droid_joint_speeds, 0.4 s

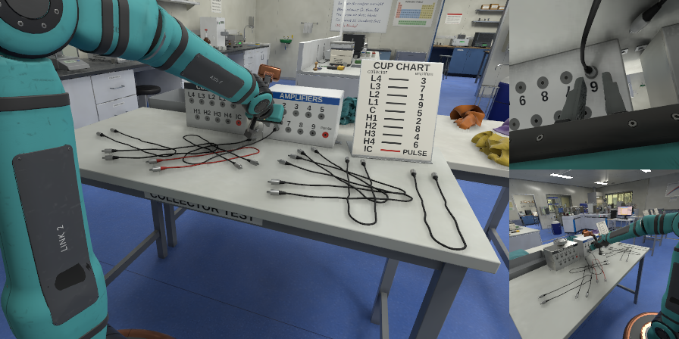R joints 15 -1 116 37 14 -42, 775 -155 69, 81 -6 -58, 7 100 -1, 23. Camera -182 -386 364, 86 26 -43, 30 -95 3

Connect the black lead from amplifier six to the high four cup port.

[-0.20, -0.10, 0.01, -1.73, 0.10, 1.99, 0.76]
